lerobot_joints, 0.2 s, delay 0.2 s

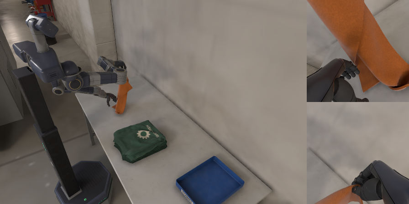R joints 9 80 -91 86 21 -78 85, 601 36 409, 38 0 -93, 93 0 38, 0, tips 15 41 125, 22 52 126, 2 49 125, -13 47 122, -28 49 109. L joints 43 15 -80 70 -22 -46 61, 502 120 65, 8 1 -100, -99 -15 -8, 63, tips 15 -8 124, 21 -86 125, 4 -86 125, -12 -87 122, -28 -88 109. Torso joints 800. Base. Camera -288 -1315 1231, 55 59 -59, 73 -68 -1
{"right_j1.pos": 9.1, "right_j2.pos": 79.7, "right_j3.pos": -91.4, "right_j4.pos": 86.1, "right_j5.pos": 20.8, "right_j6.pos": -78.0, "right_j7.pos": 85.3, "right_grip.pos": 0, "right_thumb_x.pos": 15.0, "right_thumb_y.pos": 40.7, "right_thumb_z.pos": 124.9, "right_index_x.pos": 21.9, "right_index_y.pos": 51.9, "right_index_z.pos": 126.2, "right_middle_x.pos": 1.9, "right_middle_y.pos": 48.8, "right_middle_z.pos": 125.4, "right_ring_x.pos": -12.8, "right_ring_y.pos": 46.7, "right_ring_z.pos": 121.9, "right_little_x.pos": -28.1, "right_little_y.pos": 48.6, "right_little_z.pos": 108.8, "left_j1.pos": 42.6, "left_j2.pos": 15.3, "left_j3.pos": -79.6, "left_j4.pos": 70.1, "left_j5.pos": -21.7, "left_j6.pos": -45.8, "left_j7.pos": 60.7, "left_grip.pos": 65, "left_thumb_x.pos": 15.0, "left_thumb_y.pos": -7.9, "left_thumb_z.pos": 124.3, "left_index_x.pos": 21.0, "left_index_y.pos": -85.6, "left_index_z.pos": 125.2, "left_middle_x.pos": 3.9, "left_middle_y.pos": -85.7, "left_middle_z.pos": 125.3, "left_ring_x.pos": -12.1, "left_ring_y.pos": -86.7, "left_ring_z.pos": 121.9, "left_little_x.pos": -27.7, "left_little_y.pos": -88.1, "left_little_z.pos": 108.9, "t1.pos": 799.7, "forward.pos": 0.0, "left.pos": 0.0, "turn_left.pos": 0.0}

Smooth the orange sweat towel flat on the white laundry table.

{"right_j1.pos": 9.1, "right_j2.pos": 79.7, "right_j3.pos": -91.4, "right_j4.pos": 86.3, "right_j5.pos": 20.8, "right_j6.pos": -78.1, "right_j7.pos": 85.4, "right_grip.pos": 0, "right_thumb_x.pos": 20.0, "right_thumb_y.pos": 77.2, "right_thumb_z.pos": 105.1, "right_index_x.pos": 18.5, "right_index_y.pos": 28.8, "right_index_z.pos": 115.1, "right_middle_x.pos": 4.7, "right_middle_y.pos": 39.3, "right_middle_z.pos": 120.0, "right_ring_x.pos": -12.8, "right_ring_y.pos": 47.0, "right_ring_z.pos": 122.0, "right_little_x.pos": -28.0, "right_little_y.pos": 48.5, "right_little_z.pos": 108.7, "left_j1.pos": 32.7, "left_j2.pos": 19.7, "left_j3.pos": -76.1, "left_j4.pos": 64.1, "left_j5.pos": -20.5, "left_j6.pos": -45.3, "left_j7.pos": 67.2, "left_grip.pos": 65, "left_thumb_x.pos": 15.0, "left_thumb_y.pos": -8.2, "left_thumb_z.pos": 124.3, "left_index_x.pos": 21.0, "left_index_y.pos": -86.2, "left_index_z.pos": 125.2, "left_middle_x.pos": 3.9, "left_middle_y.pos": -86.4, "left_middle_z.pos": 125.2, "left_ring_x.pos": -12.2, "left_ring_y.pos": -86.9, "left_ring_z.pos": 121.9, "left_little_x.pos": -27.7, "left_little_y.pos": -88.2, "left_little_z.pos": 108.9, "t1.pos": 799.8, "forward.pos": -0.1, "left.pos": -0.1, "turn_left.pos": 0.0}
